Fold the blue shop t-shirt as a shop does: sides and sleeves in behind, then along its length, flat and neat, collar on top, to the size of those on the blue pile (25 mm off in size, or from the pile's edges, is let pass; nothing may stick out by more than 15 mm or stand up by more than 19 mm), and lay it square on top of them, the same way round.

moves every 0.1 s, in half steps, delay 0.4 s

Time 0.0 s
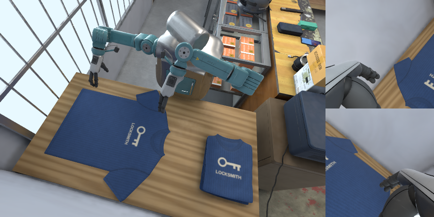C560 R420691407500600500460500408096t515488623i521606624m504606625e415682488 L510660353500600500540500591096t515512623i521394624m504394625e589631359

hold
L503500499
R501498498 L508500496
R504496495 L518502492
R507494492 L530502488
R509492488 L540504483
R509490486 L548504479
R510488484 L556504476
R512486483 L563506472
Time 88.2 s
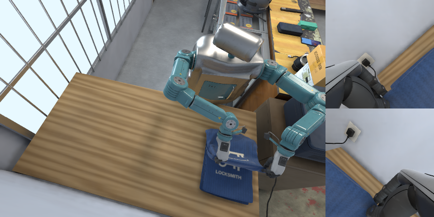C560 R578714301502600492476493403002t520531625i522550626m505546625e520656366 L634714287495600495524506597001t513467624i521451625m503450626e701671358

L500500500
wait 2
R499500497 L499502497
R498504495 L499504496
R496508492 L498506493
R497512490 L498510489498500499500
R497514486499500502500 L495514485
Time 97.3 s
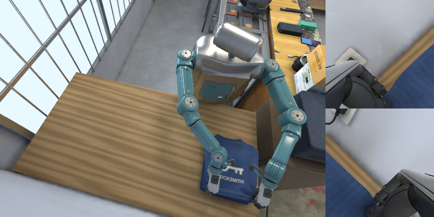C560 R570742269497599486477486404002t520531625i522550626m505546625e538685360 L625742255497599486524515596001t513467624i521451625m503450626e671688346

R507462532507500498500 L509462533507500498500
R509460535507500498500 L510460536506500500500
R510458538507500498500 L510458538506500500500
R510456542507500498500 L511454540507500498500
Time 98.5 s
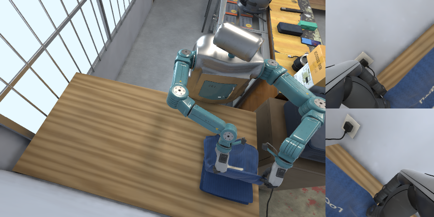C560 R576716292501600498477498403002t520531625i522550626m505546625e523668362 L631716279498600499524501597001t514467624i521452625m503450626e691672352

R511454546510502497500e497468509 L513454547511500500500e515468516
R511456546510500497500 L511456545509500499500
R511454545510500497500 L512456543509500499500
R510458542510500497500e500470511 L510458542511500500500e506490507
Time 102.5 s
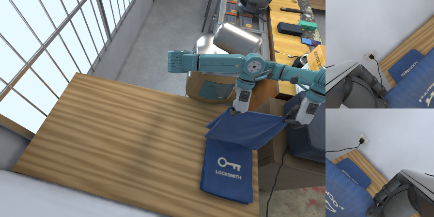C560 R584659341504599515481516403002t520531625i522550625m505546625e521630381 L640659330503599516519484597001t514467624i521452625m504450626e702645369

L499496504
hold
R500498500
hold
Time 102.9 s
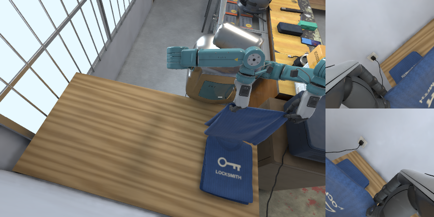C560 R583655343503599514483514403002t520531625i522550625m505546625e520628384 L638655333502599514517486597001t513467624i521452625m503450626e700642370

hold
B500497499
B498490498
B496479496
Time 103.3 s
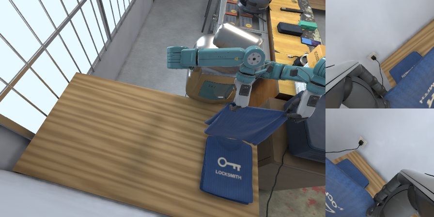C560 R582654343503599514483514403002t520531625i522550625m505546625e520628384 L638654333502599514517486598001t513467624i521452625m503450626e700641371

B495468493
B493458491
B492450489
R497500501 L497500501498500499500 B490444488
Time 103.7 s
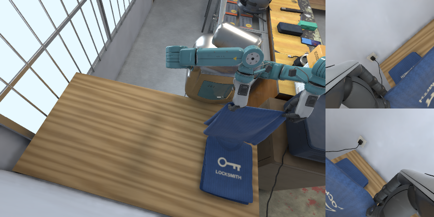C560 R580654344502599514482514403002t520531625i522550625m505546625e518628385 L635655334502599514517485597001t513467624i521452625m503450626e698641372

L497498501 B489440487
B489437486
B489436486
B489437486
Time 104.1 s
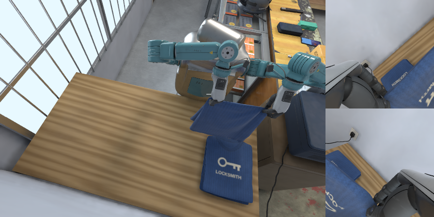C560 R557654350503599514479514403002t520531625i522550625m505546625e500628392 L613654339502599514520486597001t513467624i521452625m503450626e679641374

B490440487
B491445488
B492452489
B493460491
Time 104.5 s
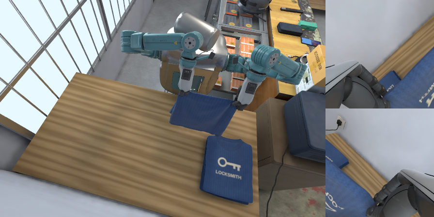C560 R526654361504599514475514404002t520531625i522550625m505546625e471628405 L580654347503599513524486596001t514467624i521452625m503450626e649641380

B494469493
B496480495
B498491498
R505500498499500502500 B495498500
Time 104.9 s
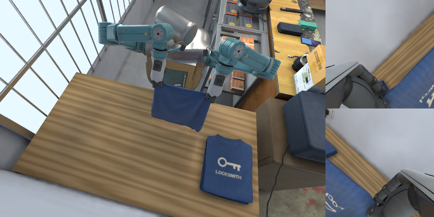C560 R499654371504599514472514405002t520531625i522550625m505546625e445628417 L554654355504599513528486595001t514467624i521452625m503450626e623641385

B485500500
B471498500
B458497500
B448496500
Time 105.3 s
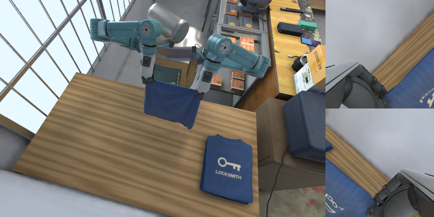C560 R491654375505599514471514405002t520531625i522550625m505546625e435628423 L545654358504599513529486595001t514467624i521452625m503450626e612641388

B443495501
B440495501
B441496500
B446496500
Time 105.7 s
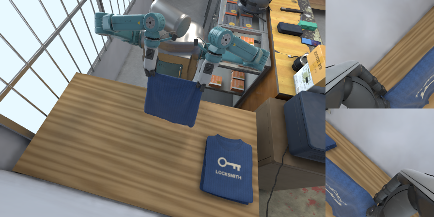C560 R494654388504599513471514405002t520531625i522550625m505546625e438627434 L548654372504599513529486595001t514467624i521452625m503450626e615641399

B455497500
B466498500
B478499500
hold
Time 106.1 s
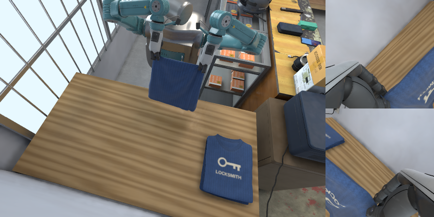C560 R499654415504599513471514405002t520531625i522550625m505546625e442627460 L553654398504599513529486595001t514467624i521452625m503450626e619641425

hold
hold
hold
hold
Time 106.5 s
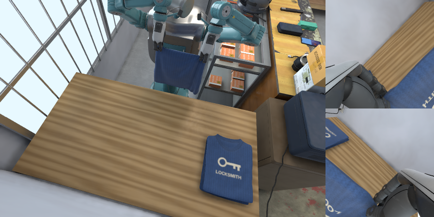C560 R502654428504599513471514405002t520531625i522550625m505546625e445627476 L556654412504599513528487595001t514467624i521452625m503450626e622641441

hold
hold
hold
hold
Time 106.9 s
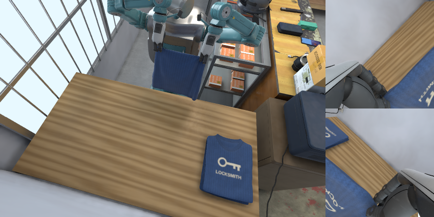C560 R502654427504599513471514405002t520531625i522550625m505546625e445628475 L556654411504599513528486595001t514467624i521452625m503450626e622641441

hold
hold
hold
hold
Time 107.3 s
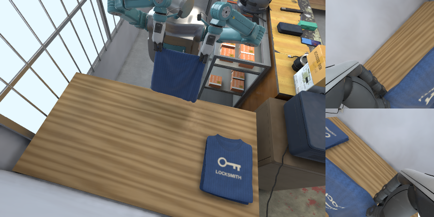C560 R502654427504599513471514405002t520531625i522550625m505546625e445627476 L556654411504599513528486595001t514467624i521452625m503450626e622641441

hold
hold
hold
hold
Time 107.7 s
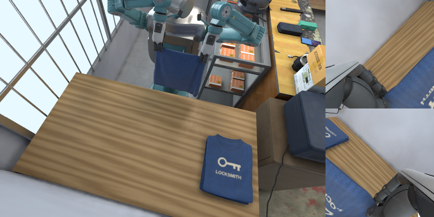C560 R502654427504599513471514405002t520531625i522550625m505546625e445627476 L556654411504599513528486595001t514467624i521452625m503450626e622641441

hold
hold
hold
hold
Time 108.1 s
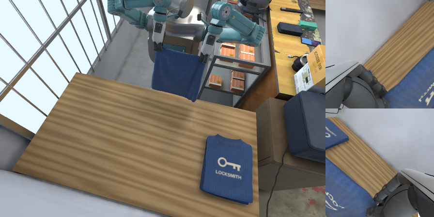C560 R502654427504599513471514405002t520531625i522550625m505546625e445627476 L556654411504599513528486595001t514467624i521452625m503450626e622641441

hold
hold
hold
hold
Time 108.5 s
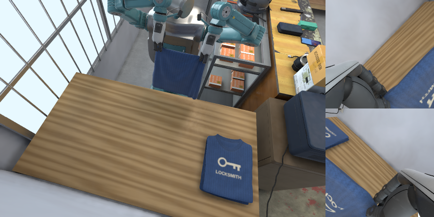C560 R502654427504599513471514405002t520531625i522550625m505546625e445627476 L556654411504599513528486595001t514467624i521452625m503450626e622641441

hold
hold
hold
hold
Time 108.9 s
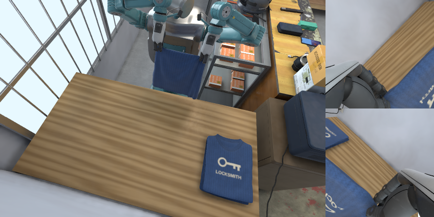C560 R502654427504599513471514405002t520531625i522550625m505546625e445627476 L556654411504599513528486595001t514467624i521452625m503450626e622641441

hold
hold
hold
hold
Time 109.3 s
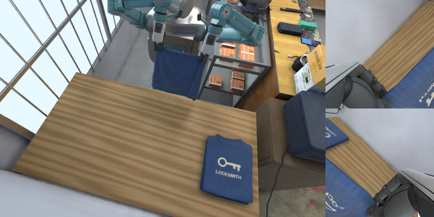C560 R502654427504599513471514405002t520531625i522550625m505546625e445627476 L556654411504599513528486595001t514467624i521452625m503450626e622641441

hold
hold
hold
hold
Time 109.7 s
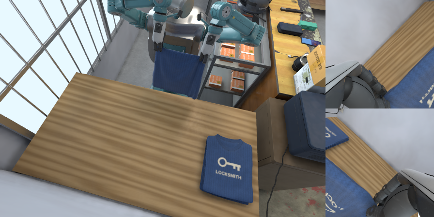C560 R502654427504599513471514405002t520531625i522550625m505546625e445627476 L556654411504599513528486595001t514467624i521452625m503450626e622641441

hold
hold
hold
R499500504 L499500504
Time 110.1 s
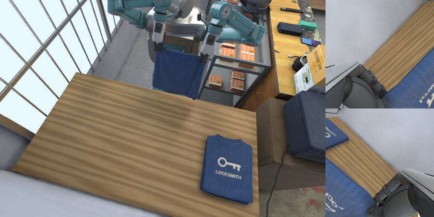C560 R502654427504599513471514405002t520531625i522550625m505546625e445627476 L556654411504599513528486595001t514467624i521452625m503450626e622641441

R495502507 L495502507503500499500
R491502514503498499500 L491502514
R487504519505498498500 L488504521503500499500
R483506524 L486506527504498499500
R482508527504498499500 L482508532505498498500
R478510530507498498500 L479512535505498498500
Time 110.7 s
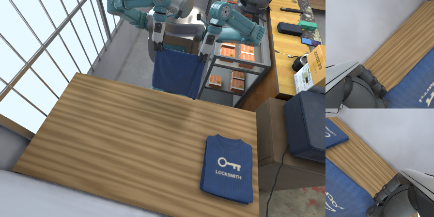C560 R501655428504599513471514405002t520531625i522550625m505546625e445628476 L555655412504599514528485595001t514467624i521452625m503450626e622640441

R477514534507498498500 L477514539507498498500
R476518536507498498500 L477516539507498498500
R476520536507498498500 L479518539507498498500
R477524534507498498500 L479524539507498498500
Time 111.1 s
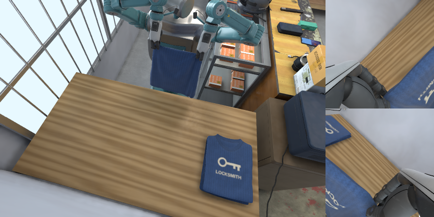C560 R498656434505598517473518405002t520531625i522550625m505546625e440629478 L552656418505598517527482595001t514467624i521452625m503450626e620639441

R479528533507498498500 L480528537507498498500i496526485
R483532530507498498500 L481532534507498498500
R483534528507498498500 L484536532507498498500
R485536524507498498500 L488538527507498498500t507458479e497502497
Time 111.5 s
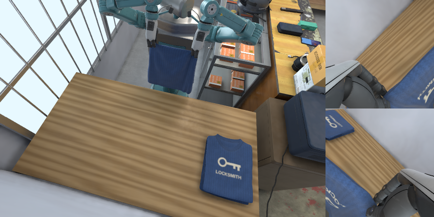C560 R492660441506597522474522406002t520531625i522550625m505546625e433631480 L547660427506597522525477594001t514467624i521452625m503450626e617638440

R487538523507500498500e477514511 L489538524506500500500e499502497
R491536520507500498500 L490534522506500500500
R491534518 L491534520
R493530514504500499500 L492530516504500499500
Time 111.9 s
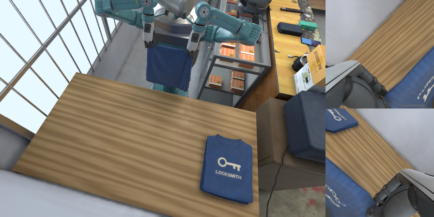C560 R489667448507596526476527407002t520531625i522549625m505546625e426635482 L543667434507596526523473593001t514467624i521452625m504450626e615638439

R494524511 L496524511504500499500
R497516508503498499500 L497516508
R498510506 L498510506
hold
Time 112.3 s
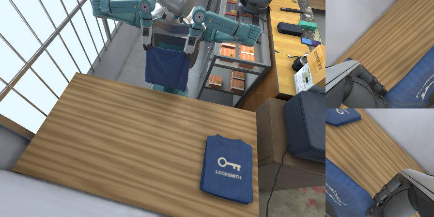C560 R487675452508595530477531408002t520531625i522549625m505546625e421638484 L541675439508595530523469592001t514467625i521452625m503450626e614638438

Lm502515491
hold
Ri496472484
hold
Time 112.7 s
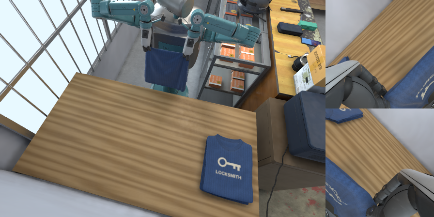C560 R486678454508595532478532408002t520531625i522549625m505546625e419640484 L541678441508595531523468592001t514467625i521452625m503450626e614639437

hold
hold
hold
hold
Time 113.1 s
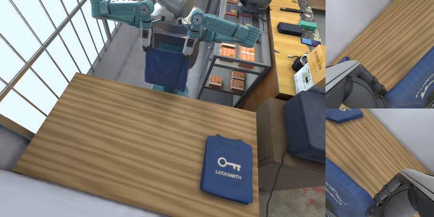C560 R486678454508595532478533408002t520531625i521549625m505546625e419640484 L541678440508595531523468592001t514467625i521452625m504450626e614639437

hold
hold
hold
hold
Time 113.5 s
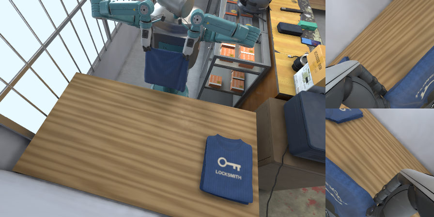C560 R486678454508595532478532408002t520531625i521549625m505546625e419640484 L541678440508595531523468592001t514467625i521452625m504450626e614639437

hold
R499500497 L498502499
R499502496 L499502497
R498504493 L499504491
R498506489497500501500 L498506487498498499500
R495510483 L497510484
R494512481497500501500 L495512483497500501500
R493514478496500501500 L493514478495500502500
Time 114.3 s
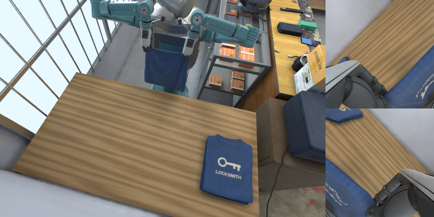C560 R486679453508595531478532408002t520531625i521549625m505546625e419640484 L541679440508595531523468592001t514467625i521452625m504450626e614640437

R494516475495502502500 L494514475
R493518472495502502500 L493516472496500501500
R494518470494500500500 L493520468493500502500
R491522467494500500500 L491524467493500502500
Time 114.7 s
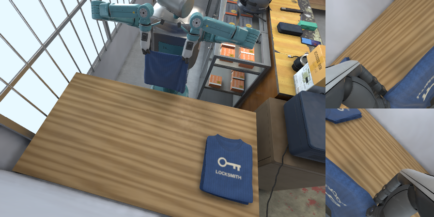C560 R485681450507595530478530407002t520531625i521549625m505546625e419642483 L540681436507595529523470593001t514467625i521452625m504450626e614641436

R490524464493500502500 L491524465495500502500
R490526462493500502500 L490526462495500502500
R491530461495500502500 L491530461493500502500
R491532461495500502500e499514491 L491532461493500502500e496512492
